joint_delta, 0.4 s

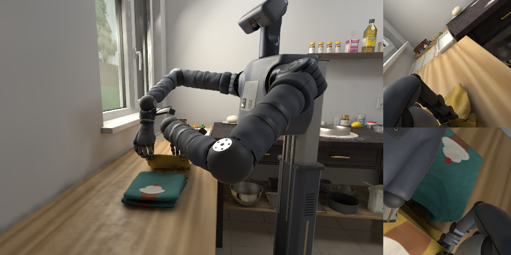R joints 101 32 -118 99 100 -50 -12, 496 -106 931, -10 -33 -94, 27 90 -34, 1, tips 15 35 125, 22 50 126, 7 53 126, -13 47 122, -28 49 109. L joints 55 29 -75 109 96 -50 -44, 360 -75 935, -9 -32 -94, 26 91 -34, 2, tips 15 -35 125, 21 -51 126, 4 -52 126, -13 -48 122, -28 -49 109. Torso joints 729. Base. Camera 459 783 1206, -15 -97 -17, -99 15 0

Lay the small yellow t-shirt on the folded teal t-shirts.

R501440502459515491517499t505540479i497478489m498487493r500501500l500500500 L493546518503560489437498t506459478i497523489m501512493r500502500l500500500 T501 B500500500
